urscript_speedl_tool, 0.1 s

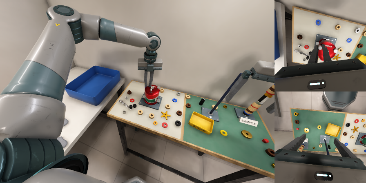R 455 326 283, 0 100 0, -90 0 44, 128. L 67 417 520, 0 100 1, 100 0 -2, 18. Base. Camera 1319, 0 68 74, 100 0 0

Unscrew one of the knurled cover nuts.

speedl(in_tool([0.000, 0.000, 0.000, 0.00, 0.00, 0.00]), a=5) # right
rq_move(0) # right
speedl(in_tool([0.000, 0.000, 0.000, 0.01, 0.00, -2.17]), a=5) # left
rq_move(255) # left
set_base([0.000, 0.000, 0.00])
